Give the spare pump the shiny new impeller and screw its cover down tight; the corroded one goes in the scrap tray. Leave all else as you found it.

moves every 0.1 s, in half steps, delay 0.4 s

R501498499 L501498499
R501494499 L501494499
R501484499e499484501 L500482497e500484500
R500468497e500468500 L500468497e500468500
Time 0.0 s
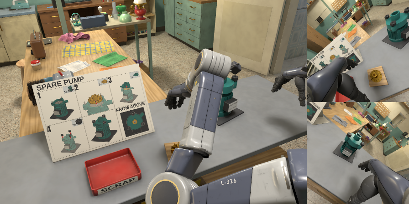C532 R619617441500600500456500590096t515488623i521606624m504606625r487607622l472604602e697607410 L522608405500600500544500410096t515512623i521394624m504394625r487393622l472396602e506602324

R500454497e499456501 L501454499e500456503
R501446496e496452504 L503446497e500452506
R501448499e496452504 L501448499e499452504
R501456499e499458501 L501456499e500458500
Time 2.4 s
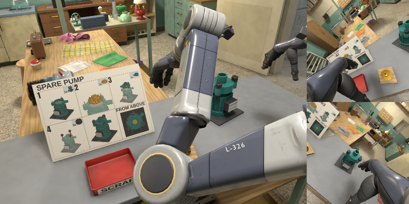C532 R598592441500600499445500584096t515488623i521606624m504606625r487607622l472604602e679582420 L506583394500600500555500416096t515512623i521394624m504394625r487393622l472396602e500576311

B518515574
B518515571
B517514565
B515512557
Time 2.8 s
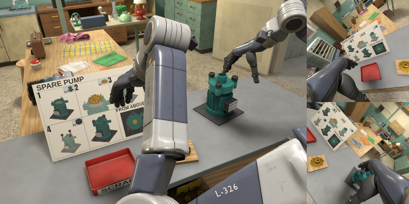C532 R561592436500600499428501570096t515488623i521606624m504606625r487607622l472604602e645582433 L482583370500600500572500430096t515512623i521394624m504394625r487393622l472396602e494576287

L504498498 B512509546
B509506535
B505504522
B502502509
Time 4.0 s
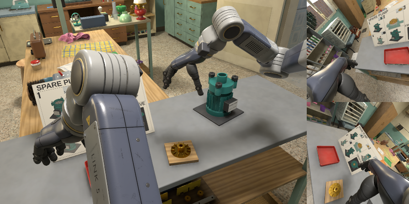C532 R519592418500600500412500548096t515488623i521606624m504606625r487607622l472604602e600582437 L460583333500600500588500452096t515512623i521394624m504394625r487393622l472396602e494576257

Rm500499500
Ri498500500m500485500r500492501l500499501
Ri496500500m500453485r500462496l502480507
Ri495500500m501444465r502437471l505448499
Ri496500500m502456453r502445450l507437472
Rm502481463r502471450l505456452
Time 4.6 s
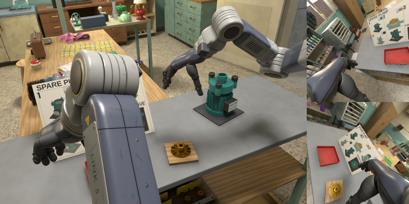C532 R519592417500600500412500548096t515488623i521606624m504606625r487607622l472604602e600582437 L460583333500600500588500452096t515512623i521394624m504394625r487393622l472396602e494576257

Rr501494471l502485459
hold
Rr501501497l500501495
R509500505500502500500t500508501i500487501m500500499l501500498 L501500493
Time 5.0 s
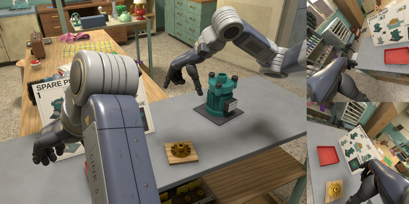C532 R519592417500600500412500548072t515488623i516605624m505546586r489541585l478544591e600582437 L460583333500600500588500452096t515512623i521394624m504394625r487393622l472396602e494576257

R523500516500506500500t500512501i500483501 L498500482500498500500
R545498532500510500500t500513501i500485501 L497498472500494500500
R563498547500514500500t500513500i500487500 L496498469500494500500
R575498558500518500500t500513500i500486500e575514488 L498498476
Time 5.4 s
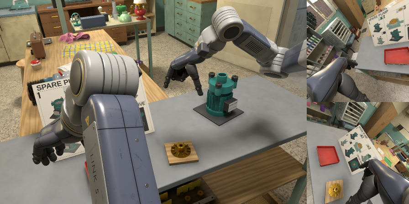C532 R519592418500600500412500548071t515488623i515605624m506544575r490540567l478539561e601582437 L460583333500600500588500452096t515512623i521394624m504394625r487393622l472396602e494577256

R578498561500518500500t500513500i500488500e576512484
R578500563500518500500t500512500i500495500e573514479 L503498497
R578500563500518500500t500506500e569514474
R576498562501518499500t501512499i501487498m500500499r500500499l500500499e563512472
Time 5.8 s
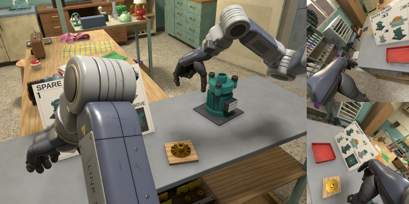C532 R529592426500600499417500556045t515504624i515585625m506544574r491541566l479539560e613585435 L459583327501600500589500455096t515512623i521394624m504394625r487393622l472396602e496578253

R578498561501520499500t499500500i500497500m500499500r499500500l500500499e557510469
R578500561500520500500t500503500m500500501l500501500e554508469
R578500561500518500500m500500501l500500501
R578498561501518499500t500501500
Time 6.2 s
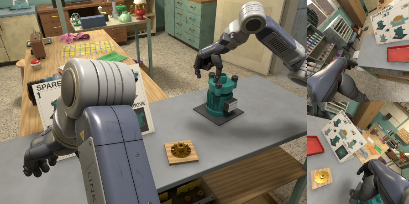C532 R546592440500600499426500567028t515516624i515576625m506544574r491541566l479539560e629589430 L459583326500600500589500455096t515512623i521394624m504394625r487393622l472396602e496578253

R578498561501520499500
R578500561500520500500e533500474
R576500559500518500500e532496478
R566498552501516499500e524494484
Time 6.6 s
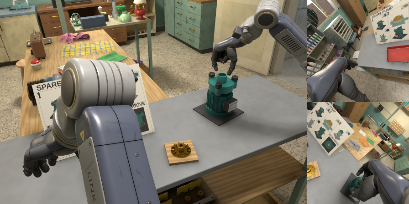C532 R563592453499600500436500577023t515520624i516573625m506543575r490541566l479539560e640591422 L459583326500600500589500455096t515512623i521394624m504394625r487393622l472396602e496578253

R549498539501512499500e515496490
R530498523500508500500
hold
R504498498
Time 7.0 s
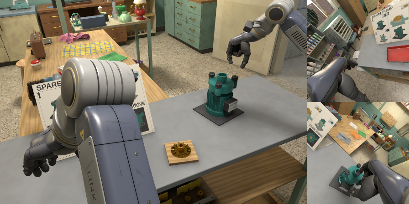C532 R579592467500600499447500585023t515520624i516573625m506543575r490541566l478539560e647591417 L459583326500600500589500455096t515512623i521394624m504394625r487393622l472396602e496578253

hold
hold
hold
hold
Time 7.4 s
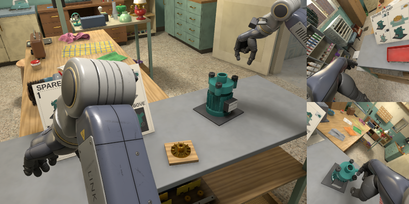C532 R585592471500600499452501587023t515520624i516573625m506543575r490541566l478539560e648590416 L459583326500600500589500455096t515512623i521394624m504394625r487393622l472396602e496578253

L503498497
hold
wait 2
R497502497500506500500
R492508500501516501500
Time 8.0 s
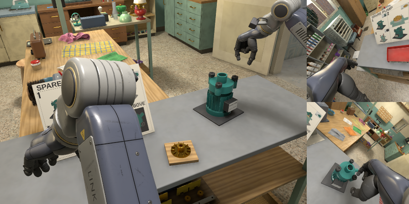C532 R585592471500600499452500587023t515520624i516573625m506543575r490541566l478539560e648590416 L459583326500600500589500455096t515512623i521394624m504394625r487393622l472396602e496578253

R484514502503526500500
R479518502501532499500
R477520503500534500500
R477520503500536500500
R477520503500536500500e472500520
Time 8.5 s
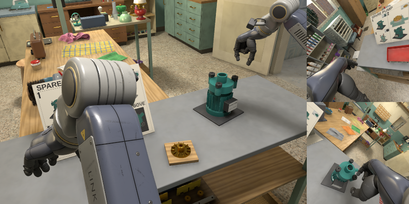C532 R583593471499600500459500591023t515520624i516573625m506543575r490541566l478539560e646592417 L459583326500600500589500455096t515512623i521394624m504394625r487393622l472396602e496578253

R477520503500536500500e471498522
R479520505500536500500e465502522
R477522503500536500500e461504521
R477522503501536499500e459502519
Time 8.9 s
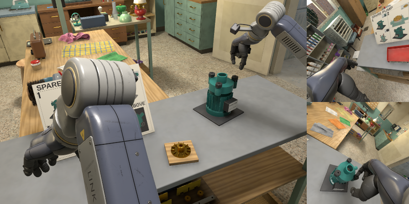C532 R578598472500600500484500599023t515520624i516573625m506543575r490541566l478539560e640593420 L459583326500600500589500455096t515512623i521394624m504394625r487393622l472396602e496578253

R476520505501536499500e458500518
R477520503501536501500e457500517
R477520503501536501500
R477522503500534500500
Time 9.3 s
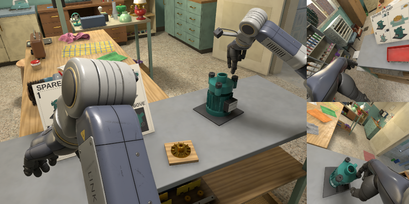C532 R573603473500600500511500599023t515520624i516573625m506543575r490541566l478539560e632593425 L459583326500600500589500455096t515512623i521394624m504394625r487393622l472396602e496578253

R479522505500532500500
R486526503500526500500
R492524500500516500500
R496514499500508500500
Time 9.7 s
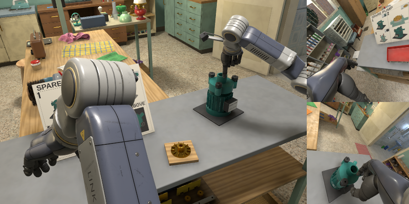C532 R568608475500600501538500593023t515520624i516573625m506543575r490541566l478539560e622593428 L459583326500600500589500455096t515512623i521394624m504394625r487393622l472396602e496578253

L503498497
R501500499
hold
hold
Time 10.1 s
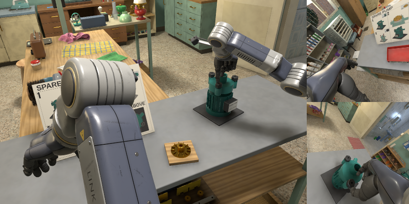C532 R564613475500600500553500585023t515520624i516573625m506543575r490541566l478539560e617595428 L459583326500600500589500455096t515512623i521394624m504394625r487393622l472396602e496578253

Re487514488
Re473530474
R501498499e463536467
Re461534465
Re461530465
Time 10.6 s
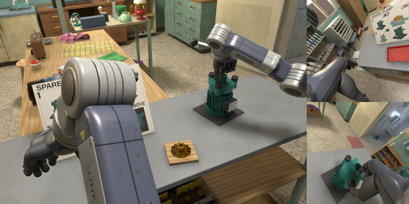C532 R564613476500600500553500585023t515520624i516573625m506543575r490541566l478539560e616596427 L459583326500600500589500455096t515512623i521394624m504394625r487393622l472396602e496578253

Re461526465
Re461524468
Re461520468
Re461516468
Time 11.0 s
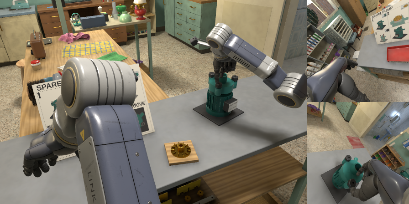C532 R564613476500600500553500585023t515520624i516573625m506543575r490541566l478539560e608603420 L459583326500600500589500455096t515512623i521394624m504394625r487393622l472396602e496578253

Re461514468
Re470510477
hold
hold
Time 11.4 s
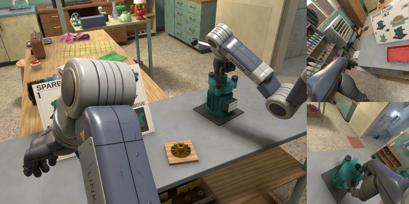C532 R564613476500600500553500585023t515520624i516573625m506543575r490541566l478539560e599607413 L459583326500600500589500455096t515512623i521394624m504394625r487393622l472396602e496578253

R503502497
R503514497500502500500
R503526497501504501500t500504500i500497500
R501528499501504501500t500512500i500489500
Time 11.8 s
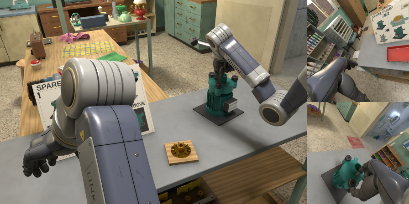C532 R564613476500600500553500585023t515520624i516573625m506543575r490541566l478539560e596609410 L459583326500600500589500455096t515512623i521394624m504394625r487393622l472396602e496578253

R503522500i500489500
R503514500t500502500i500497500
Rt500505498i500495498m500500499r500500499l500500499
Rt501512496i501489496m500500497r500500497l501500497
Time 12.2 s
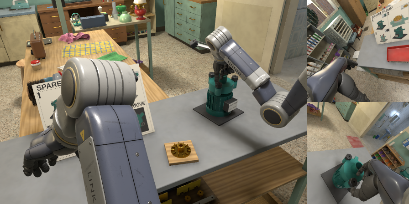C532 R564617475500600501554499584021t515522624i516572625m506543575r490541566l478539560e597610407 L459583326500600500589500455096t515512623i521394624m504394625r487393622l472396602e496578253

Rt502517495i502485495
R501500499499494501500m500500497r500500497
R501500499500460500500m500500497r500500497l501501497
R503500500500424500500t501516496i502486496m500500497
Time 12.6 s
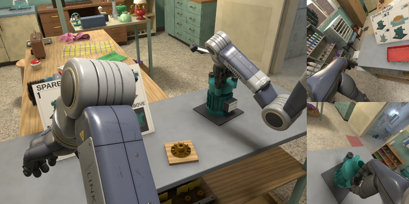C532 R565620475500600501555499584012t515527624i516566625m506544575r490541566l478539560e597611406 L459583326500600500589500455096t515512623i521394624m504394625r487393622l472396602e496578253

R503498500500406500500m500500497r500500497
R503500500500404500500m500500497r500501497l500500498
R503500500501404499500
R503500500501402499500m500500497r500501497l500500498
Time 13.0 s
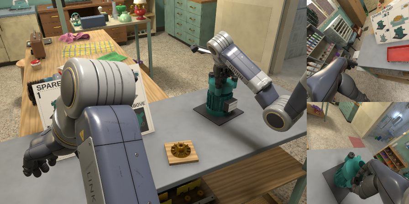C532 R564620475500600500537500593010t516529624i515564625m506544570r490540562l479540556e601613402 L459583326500600500589499455096t515512623i521394624m504394625r487393622l472396602e496578253

R503500500501402501500
R503500500500404503500i503485495m500500497r500501498l500501498
R503500500500404500500e525478549
R503500500500402500500
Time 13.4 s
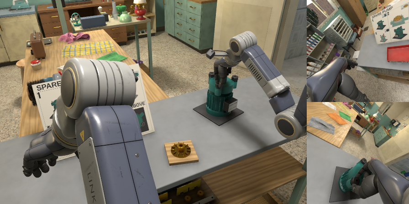C532 R564620475501600500466500594010t516529624i515565625m506544567r490541559l479540554e607615399 L459583326500600500589500455096t515512623i521394624m504394625r487393622l472396602e496578253

R503500500500402500500t500515495m500501498r500501499l500501499
R501500499500402500500
R501500499499402499500
R503500500497410500500t499511497i501489497
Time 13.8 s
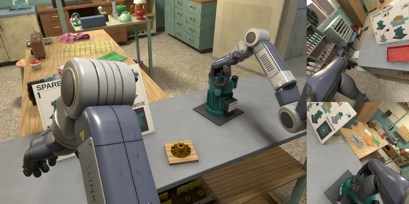C532 R565620475500600501412500548010t516529624i516565625m507544564r490542557l478541552e612610408 L459583326500600500589500455096t515512623i521394624m504394625r487393622l472396602e496578253

R503500500499446501500t500504499i500496499
R503500497500490500500t500499500i500501500m500500501
R503498497500544500500t500498500i501502500
R501498499500588500500t500497500i501502500
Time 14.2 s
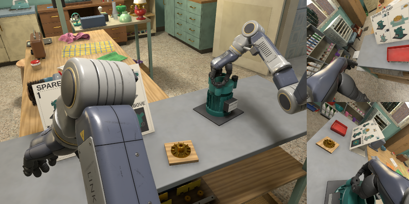C532 R564620475500600501403500478010t516529624i516565625m506545562r490543556l478542551e613600423 L459583326500600500589500455096t515512623i521394624m504394625r487393622l472396602e496578253

R501496499500608500500i500501500
R501492499500610500500
R500492497500610500500
R500494497500610500500t500498500m500499502r500499502l500499501
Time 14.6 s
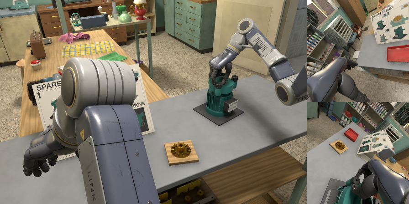C532 R565620475500600500401500486013t516528624i516568625m506545563r490543556l478542551e613605417 L459583326500600500589499455096t515512623i521394624m504394625r487393622l472396602e496578253

R501496499501608501500m500499505r500498504l500500503e483520457
R501498499501608501500t499498500i499500500m500499506r500499504l500499503
R501498499500610500500m500500505r500500503l500499503
R499500499500610500500i499501500m500500505r500500503l500500503
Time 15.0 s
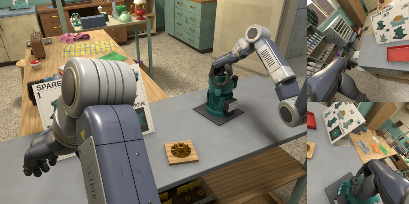C532 R565619475500600500423500563015t516526624i516568625m506545563r490543556l478542551e609613403 L459583326500600500589500455096t515512623i521394624m504394625r487393622l472396602e496578253

R497502500500608500500m500499503r500501503l501499504
R499504499499604499500m500500503r500500503l501499504
R500502500499584499500m500500502e460474542
R503500500499560499500i500502501r500500502
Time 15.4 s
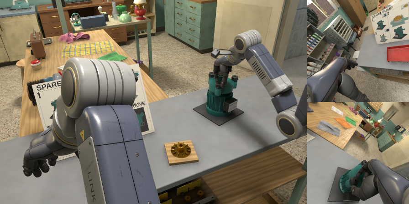C532 R565618475499600500494500600017t515524624i515568625m507544569r490541560l478540554e604614400 L459583326500600500589500455096t515512623i521394624m504394625r487393622l472396602e496578253

R504500498499546499500r500499501l500500501
R503502500500544500500r500499501e462484514
R501500501500546500500t500504501i500495500m500500501r500499502e435486493
R500500500499548501500t500510501i500493500e408482475
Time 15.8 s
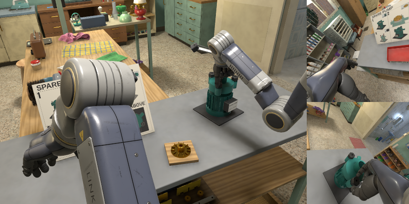C532 R564619475499600501558500581016t515524624i515568625m507543573r490541564l479539558e596610408 L458583326500600500589499455096t515512623i521394624m504394625r487393622l472396602e496578253

R500502497499552501500t500499500e402474472
R500502497500554500500t500501499i500496499e408464481
R503504497499550499500t501506498i501493498m500500499r500500499e423460490
R503502497499530499500t502514497i502487496m500500497r500500497l501500498
